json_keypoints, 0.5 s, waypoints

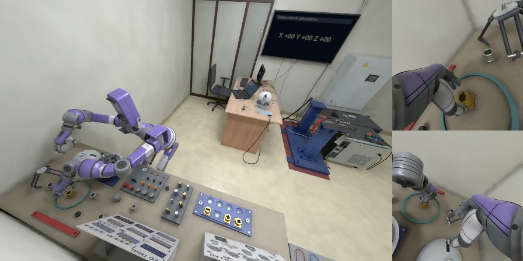R 531 -201 243, 0 0 -100, 100 -1 0, 54, tips 15 12 124, 24 81 126, 7 82 125, -10 40 66. L 680 -56 58, 0 0 -100, -97 26 0, 48, tips 15 -16 124, 24 -79 125, 6 -79 125, -10 -40 66. Base. Camera 624 868 1000, -66 -40 -63, -56 83 6
{"right": {"points": [530.6, -200.8, 362.7, 493.5, -200.5, 242.7, 567.9, -200.9, 242.7], "thumb": [15.3, 12.0, 124.1], "index": [24.0, 81.3, 125.7], "middle": [6.9, 81.5, 125.2], "ring": [-10.2, 40.4, 65.6]}, "left": {"points": [680.2, -56.5, 177.5, 646.8, -47.5, 57.7, 712.6, -65.1, 57.4], "thumb": [15.2, -15.8, 124.3], "index": [23.8, -79.3, 125.4], "middle": [6.0, -78.6, 125.1], "ring": [-9.7, -40.2, 65.6]}, "base": [0.0, 0.0, 0.000]}

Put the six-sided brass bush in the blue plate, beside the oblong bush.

{"right": {"points": [530.5, -200.8, 362.8, 493.3, -200.4, 242.8, 567.9, -200.8, 242.8], "index": [24.0, 81.5, 125.7], "ring": [-10.2, 40.3, 64.8]}, "left": {"points": [679.4, -56.3, 149.4, 647.3, -47.9, 29.2, 712.7, -65.3, 29.5], "thumb": [15.3, -15.2, 124.2], "index": [23.8, -78.4, 125.4], "middle": [6.0, -77.8, 125.7], "ring": [-9.8, -41.0, 65.6]}, "base": [0.0, 0.1, 0.000]}
